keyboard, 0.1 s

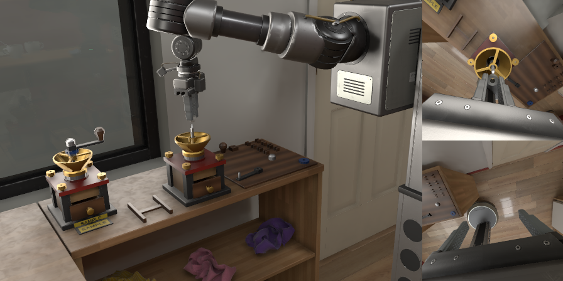R 532 306 1768, 0 100 0, 85 0 52, 110. L -79 417 1365, 0 100 0, 45 0 89, 21. Base. Camera 674, -2 35 94, 100 5 0

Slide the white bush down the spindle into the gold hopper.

L> f3 w1 x21
